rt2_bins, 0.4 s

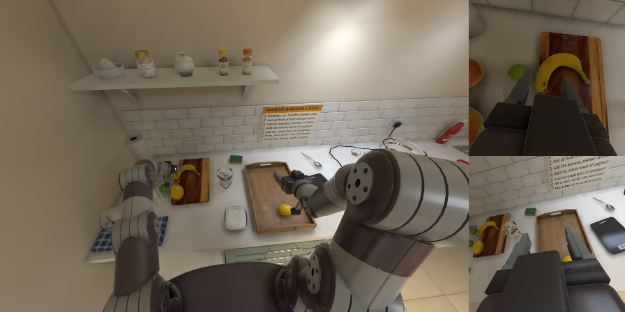R 421 -261 1262, 88 0 -47, 0 -100 -1, 71. L 722 304 1024, 66 -7 -75, -10 -99 0, 62. Base. Head -6 43. Camera 25 -8 1760, 73 -7 -68, -10 -99 0

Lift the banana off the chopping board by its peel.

0 128 128 128 128 128 128 62 149 126 85 128 128 125 88 128 128 128 128 128
